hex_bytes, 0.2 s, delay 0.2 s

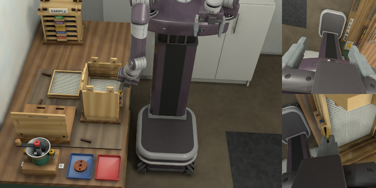R -43 1300 1286, -29 92 26, -95 -31 3, 3. L 327 1044 1374, 0 100 0, -100 0 3, 94. Base. Camera 1457, 3 72 69, 100 -3 0

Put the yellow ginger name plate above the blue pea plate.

8077F5815800800800FF2800800800800800800000800800800
